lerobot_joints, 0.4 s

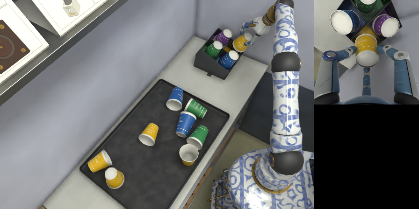R joints 78 47 -24 49 42 76 -3, 170 -647 210, 38 -22 -90, -16 -97 17, 55, tips 0 -35 147, 31 18 147, -31 18 146. Torso joints 461. Base. Camera 399 397 1111, 15 -54 -83, -98 -16 -7
{"j1.pos": 78.5, "j2.pos": 47.3, "j3.pos": -23.8, "j4.pos": 49.5, "j5.pos": 41.8, "j6.pos": 76.1, "j7.pos": -3.3, "grip.pos": 38, "thumb_x.pos": 0.0, "thumb_y.pos": -34.6, "thumb_z.pos": 146.5, "index_x.pos": 31.0, "index_y.pos": 17.9, "index_z.pos": 146.8, "middle_x.pos": -30.6, "middle_y.pos": 17.9, "middle_z.pos": 146.1, "t1.pos": 460.9, "forward.pos": 0.0, "left.pos": 0.0, "turn_left.pos": 0.0}

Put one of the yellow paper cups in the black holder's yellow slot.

{"j1.pos": 77.0, "j2.pos": 52.7, "j3.pos": -22.1, "j4.pos": 51.5, "j5.pos": 43.0, "j6.pos": 68.3, "j7.pos": -4.8, "grip.pos": 37, "thumb_x.pos": 0.0, "thumb_y.pos": -34.0, "thumb_z.pos": 146.4, "index_x.pos": 30.5, "index_y.pos": 17.0, "index_z.pos": 146.6, "middle_x.pos": -29.8, "middle_y.pos": 17.5, "middle_z.pos": 145.9, "t1.pos": 460.9, "forward.pos": 0.1, "left.pos": 0.1, "turn_left.pos": 0.0}
